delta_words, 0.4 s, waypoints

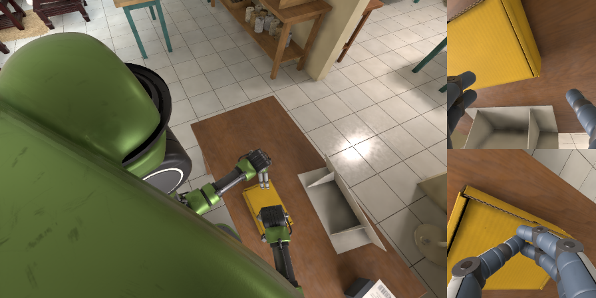R 178 903 139, -21 93 30, -79 -34 51, 0, tips 0 -4 143, 12 3 147, -12 4 146. L 199 858 327, 28 94 -19, 12 16 98, 105, tips 0 62 146, 12 -60 147, -12 -60 147. Base. Camera 1810, 0 87 48, 100 0 0

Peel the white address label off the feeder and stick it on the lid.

R left 1 away 1 tipaway 0t500500500i500498499m500499499 L left 1 away 1 tipaway 0 open 1t500499500m500500500 B513466552
